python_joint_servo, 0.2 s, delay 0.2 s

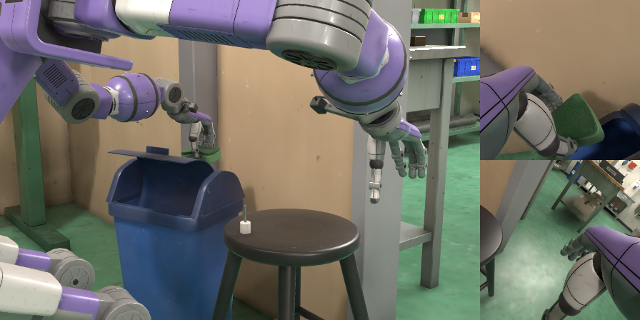R joints 120 74 -98 110 -134 32 -134, 595 -290 614, 16 4 -99, 95 25 17, 96, tips 15 -12 123, 21 106 124, 4 107 125, -13 107 122. L joints 80 33 -10 53 25 -45 11, 719 470 531, 16 5 -99, -92 -34 -17, 40, tips 16 -14 125, 21 -69 126, 4 -69 126, -13 -69 122. Torso joints 151. Camera -204 -940 878, 58 78 -22, 80 -60 -1
right.servo_j([2.092, 1.287, -1.718, 1.921, -2.338, 0.567, -2.344])
right.gripper.move(0.096)
right.move_thumb(0.015, -0.012, 0.123)
right.move_index(0.021, 0.106, 0.124)
right.move_middle(0.004, 0.107, 0.125)
right.move_ring(-0.013, 0.107, 0.122)
left.servo_j([1.396, 0.585, -0.169, 0.933, 0.431, -0.789, 0.194])
left.gripper.move(0.040)
left.move_thumb(0.016, -0.014, 0.125)
left.move_index(0.021, -0.069, 0.126)
left.move_middle(0.004, -0.069, 0.126)
left.move_ring(-0.013, -0.069, 0.122)
torso.move(0.151)

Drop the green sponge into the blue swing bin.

right.move_middle(0.003, 0.107, 0.125)
left.servo_j([1.401, 0.564, -0.175, 0.862, 0.421, -0.722, 0.181])
left.gripper.move(0.025)
left.move_thumb(0.015, -0.023, 0.124)
left.move_index(0.021, -0.065, 0.126)
left.move_middle(0.004, -0.066, 0.124)
left.move_ring(-0.013, -0.067, 0.122)
